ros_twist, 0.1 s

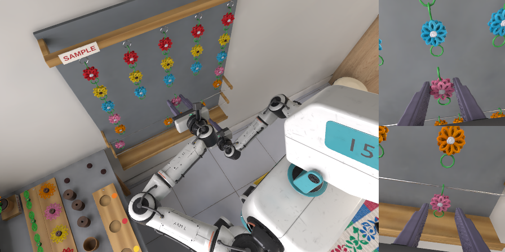R 559 -157 11, 90 -23 -37, -25 -97 0, 52. L 599 1 346, 90 -23 -38, -25 -97 0, 45. Base. Camera 144 354 1190, 34 -33 -88, -69 -73 0

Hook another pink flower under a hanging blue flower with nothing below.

right_twist: {linear: {x: 0.012, y: 0.010, z: -0.018}, angular: {x: 0.00, y: 0.00, z: 0.00}}
right_gripper: {position: 0.052}
left_twist: {linear: {x: 0.011, y: -0.006, z: 0.033}, angular: {x: 0.00, y: 0.00, z: 0.00}}
left_gripper: {position: 0.043}
cmd_vel: {linear: {x: 0.000, y: 0.000}, angular: {z: 0.00}}
